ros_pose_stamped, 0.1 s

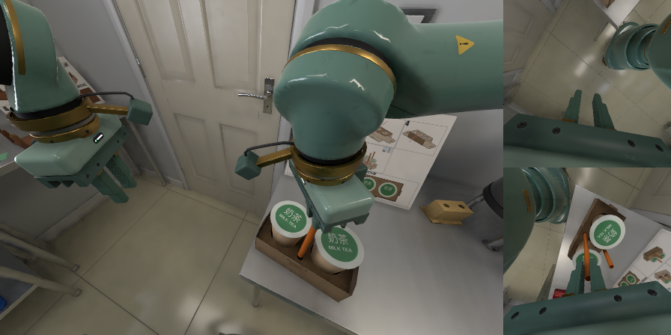R 341 -69 242, 6 -20 -98, 95 33 -1, 11. L 334 263 257, 1 0 -100, -98 -20 -1, 22. Base. Camera 186 13 488, 71 11 -69, 15 -99 0
right_pose: {position: {x: 0.3411, y: -0.0690, z: 0.2416}, orientation: {x: 0.577, y: 0.810, z: -0.066, w: 0.081}}
right_gripper: {position: 0.0111}
left_pose: {position: {x: 0.3339, y: 0.2632, z: 0.2568}, orientation: {x: -0.776, y: 0.631, z: -0.005, w: 0.005}}
left_gripper: {position: 0.0218}
base: {forward: 0.0000, left: 0.0000, turn_left: 0.000}

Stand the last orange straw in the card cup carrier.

right_pose: {position: {x: 0.3406, y: -0.0692, z: 0.2400}, orientation: {x: 0.577, y: 0.810, z: -0.065, w: 0.081}}
right_gripper: {position: 0.0082}
left_pose: {position: {x: 0.3340, y: 0.2631, z: 0.2568}, orientation: {x: -0.776, y: 0.631, z: -0.005, w: 0.005}}
base: {forward: 0.0001, left: 0.0000, turn_left: 0.000}
